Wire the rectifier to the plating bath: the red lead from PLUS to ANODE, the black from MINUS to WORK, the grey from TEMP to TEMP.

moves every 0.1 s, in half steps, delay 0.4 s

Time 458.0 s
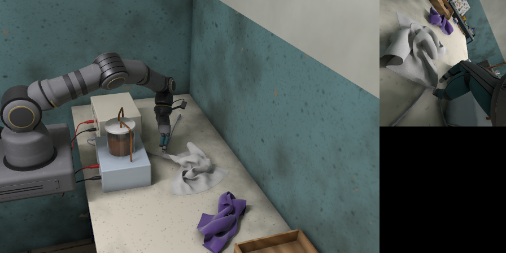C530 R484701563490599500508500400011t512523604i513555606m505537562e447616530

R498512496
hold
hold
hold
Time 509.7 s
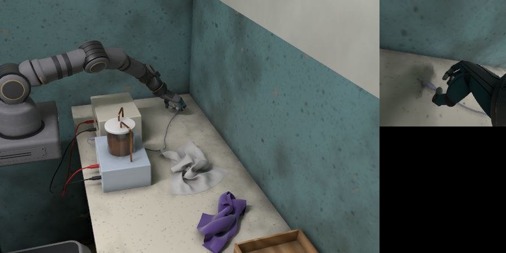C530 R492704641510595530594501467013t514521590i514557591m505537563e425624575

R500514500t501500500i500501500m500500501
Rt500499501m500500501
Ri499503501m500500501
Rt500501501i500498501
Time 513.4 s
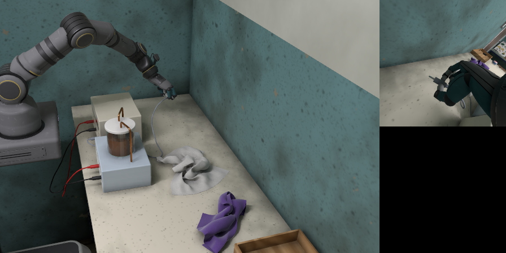C530 R485677612520596521572501430001t515529589i516548591m506538553e418596560

R476492434497518503500
R485496459497512503500
R493498479t501505498i501494497
R499498492t501503499i501496498
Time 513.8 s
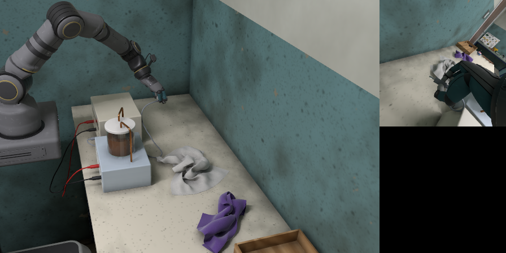C530 R479673594522596517558501419001t515529589i515548591m506538553e411587553

hold
hold
hold
hold
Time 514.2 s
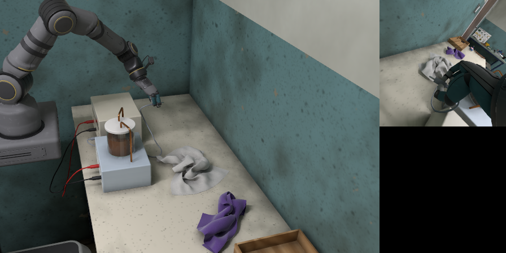C530 R475672586522597514551501414001t515529590i515548591m506538553e408583550

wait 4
R500500500 B497500500
B487500500
B472500500
B458499500
B447499501
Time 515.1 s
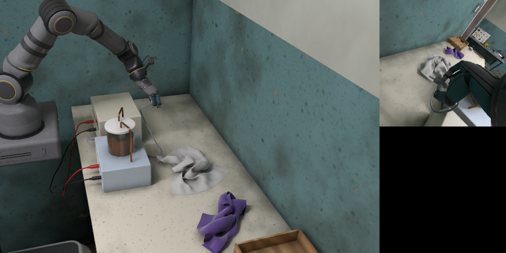C530 R475672585522597514551501414002t515528590i516548591m506538553e408583550

B440499501
B436499501
B437498501
B442499501
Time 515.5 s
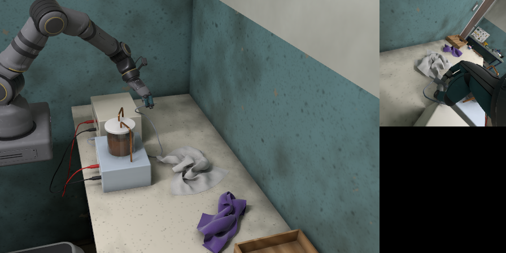C530 R466672583521597514551501414002t515528590i516548591m506538553e398583547

B450499500
B461499500
R504500500500500500500 B476499500
hold
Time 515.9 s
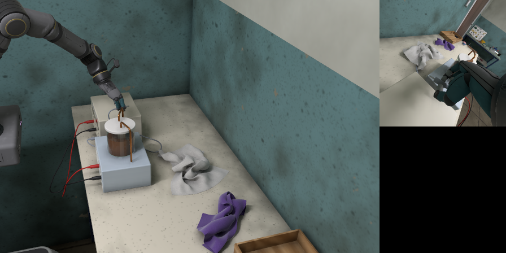C530 R442672575522597514551501414002t516528590i516548591m506538553e375584539

hold
hold
hold
hold
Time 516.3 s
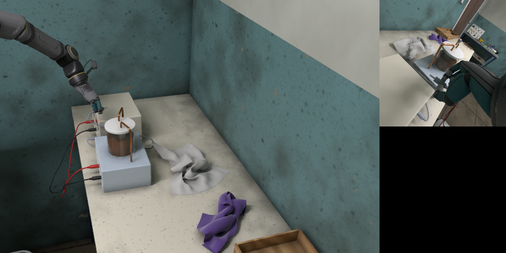C530 R427672569522597514551501414002t516528590i516548591m506538553e359584534

hold
R499500498
R489506494
R475514487500502500500
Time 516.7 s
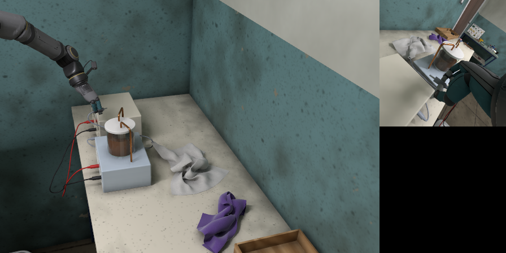C530 R427672569522597514551501414002t516528590i516548591m506538553e359583533

R450530474501506502500
R429544461499510503500
R424560450499512503500
R431572445499514503500t500505498
R451580440499516503500t500506498i501494498
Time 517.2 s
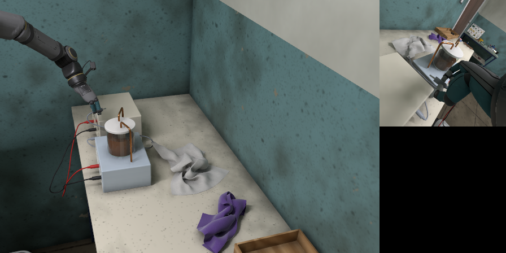C530 R426672569522597514551501414002t516528590i516548591m506538553e358583533

R467586438499518503500t500505498i500495498
R483586434499518503500t500504499i500496498
R492584430499518503500
R502574434498516501500
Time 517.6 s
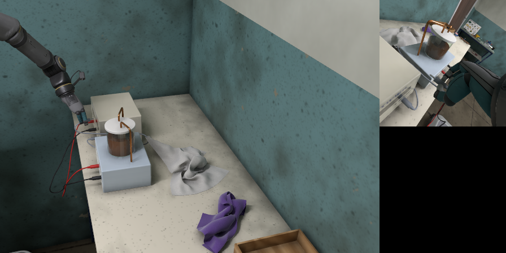C530 R414681562522597512546501411002t515528590i516548591m506538553e356581533

R509564444500514500500t501505498i501496498
R513550464t501506497i501495497
R514536481t501507497i501494497
R510520493t500506498i501495498
